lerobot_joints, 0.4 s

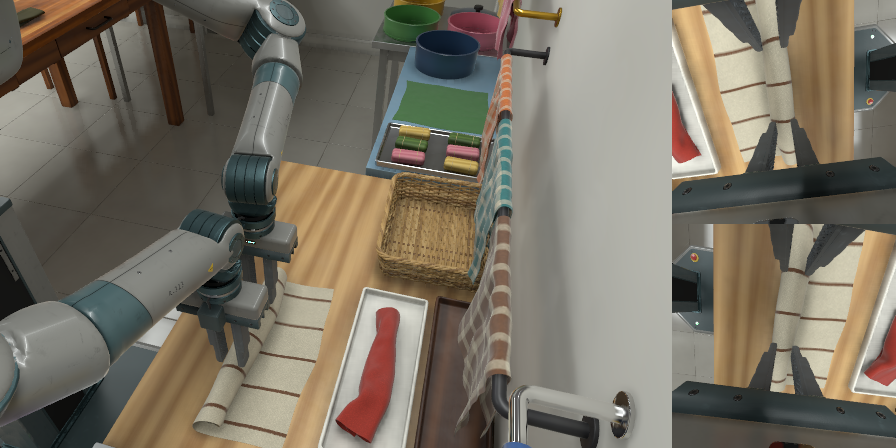R joints 62 25 -101 101 59 -74 -7, 499 -77 886, 1 0 -100, 100 0 1, 26. L joints 60 23 -98 99 59 -77 -8, 499 60 886, 0 0 -100, -100 0 0, 25. Torso joints 931. Base. Camera 764 -516 1616, -17 73 -67, 97 25 3
{"right_j1.pos": 62.4, "right_j2.pos": 24.8, "right_j3.pos": -100.8, "right_j4.pos": 100.7, "right_j5.pos": 59.5, "right_j6.pos": -74.0, "right_j7.pos": -7.1, "right_grip.pos": 20, "left_j1.pos": 60.3, "left_j2.pos": 23.0, "left_j3.pos": -97.7, "left_j4.pos": 99.3, "left_j5.pos": 58.8, "left_j6.pos": -76.6, "left_j7.pos": -7.9, "left_grip.pos": 19, "t1.pos": 930.7, "forward.pos": 0.0, "left.pos": 0.0, "turn_left.pos": 0.0}

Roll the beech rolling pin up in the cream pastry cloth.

{"right_j1.pos": 61.9, "right_j2.pos": 25.0, "right_j3.pos": -101.1, "right_j4.pos": 101.8, "right_j5.pos": 58.9, "right_j6.pos": -74.2, "right_j7.pos": -6.1, "right_grip.pos": 20, "left_j1.pos": 59.8, "left_j2.pos": 23.2, "left_j3.pos": -97.9, "left_j4.pos": 100.4, "left_j5.pos": 58.1, "left_j6.pos": -76.9, "left_j7.pos": -6.9, "left_grip.pos": 19, "t1.pos": 930.7, "forward.pos": 0.0, "left.pos": -0.2, "turn_left.pos": 0.0}
